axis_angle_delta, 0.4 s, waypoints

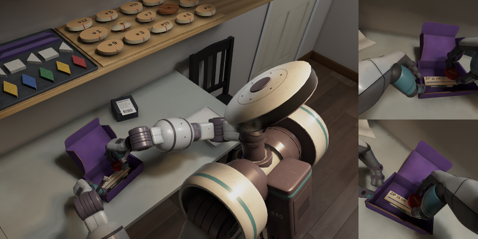R 617 97 903, 0 -1 -100, 99 10 0, 43, tips 22 23 153, 30 89 155, 5 83 154. L 577 238 882, 7 -61 -79, -96 -25 11, 24, tips 28 -35 153, 30 -78 154, 6 -81 155. Base. Camera -151 662 2087, 45 -56 -69, -73 -67 7

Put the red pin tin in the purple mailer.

right position: 0.0 1.8 -5.0; rotation: 0.92 -0.24 0.31 0.3; gripper: 2.8; thumb: 0.0 1.2 -0.2; index: -0.1 -1.0 -0.2; middle: 0.0 -0.2 0.0
left position: 0.1 -0.4 -1.1; rotation: 0.95 -0.30 0.12 0.6; gripper: 2.4; thumb: -0.6 0.0 0.0; index: 0.0 -0.3 0.1; middle: 0.0 0.0 0.0
base: 0.0 0.0 0.0
